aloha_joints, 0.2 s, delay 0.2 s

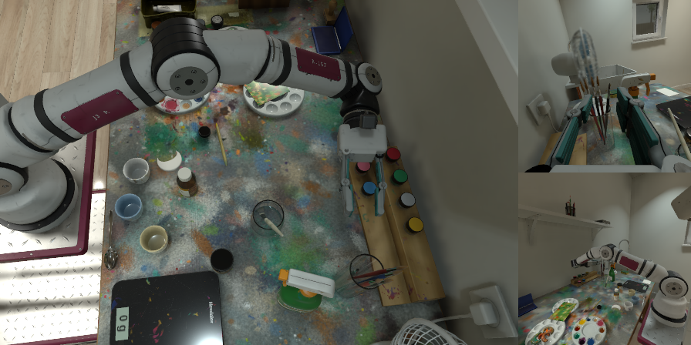R joints -10 62 -7 55 -72 100 -53, 976 -154 227, -18 -98 -10, -97 19 -14, 39. Torso joints 290. Camera 734 -356 824, 10 43 -90, 99 -12 5
[-0.179, 1.087, -0.124, 0.959, -1.248, 1.740, -0.928, 0.33, 0.290]

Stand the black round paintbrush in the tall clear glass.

[-0.200, 1.085, -0.128, 0.915, -1.247, 1.772, -0.971, 0.33, 0.290]
